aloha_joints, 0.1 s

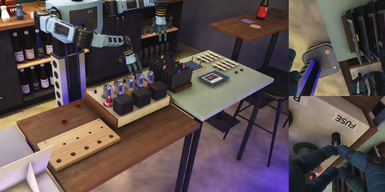R joints 83 -11 -107 84 57 -66 -9, 415 184 115, 40 21 -89, -43 90 2, 1, tips 19 -10 131, 19 8 131, -19 8 131, -19 -5 131. L joints 101 90 -85 117 -83 104 6, 372 400 305, 0 0 -100, 93 -37 0, 112, tips 19 66 131, 19 -66 131, -19 -66 131, -19 66 131. Torso joints 733. Base. Camera 1516 -935 952, -57 62 -54, 71 71 7
[1.763, 1.573, -1.484, 2.044, -1.442, 1.819, 0.104, 1.00, 0.019, 0.066, 0.131, 0.019, -0.066, 0.131, -0.019, -0.066, 0.131, -0.019, 0.066, 0.131, 1.450, -0.193, -1.870, 1.462, 0.996, -1.147, -0.159, 0.01, 0.019, -0.010, 0.131, 0.019, 0.008, 0.131, -0.019, 0.008, 0.131, -0.019, -0.005, 0.131, 0.733, 0.000, 0.000, 0.000]

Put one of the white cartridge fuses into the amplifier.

[1.763, 1.571, -1.485, 2.041, -1.443, 1.818, 0.102, 1.00, 0.019, 0.066, 0.131, 0.019, -0.066, 0.131, -0.019, -0.066, 0.131, -0.019, 0.066, 0.131, 1.438, -0.198, -1.880, 1.448, 0.987, -1.137, -0.158, 0.00, 0.019, -0.007, 0.130, 0.019, 0.001, 0.128, -0.019, 0.003, 0.129, -0.019, -0.001, 0.129, 0.732, 0.000, 0.000, 0.000]
